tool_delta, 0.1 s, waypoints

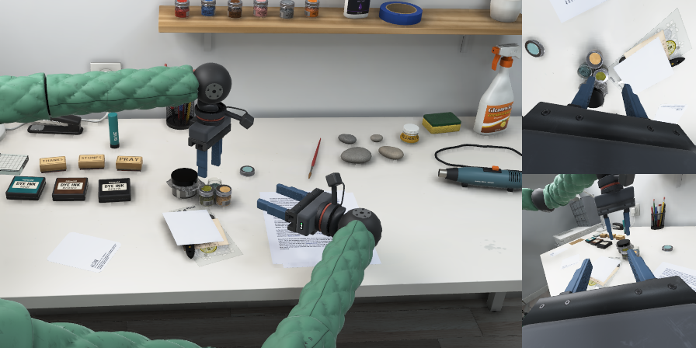R 67 870 1283, -83 4 56, 56 1 83, 64. L -75 886 1423, -1 100 -1, -46 -1 -89, 50. Camera 1754, 3 54 84, 100 -5 0

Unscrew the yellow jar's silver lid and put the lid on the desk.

R504504496502503498500 L517466496501501498500
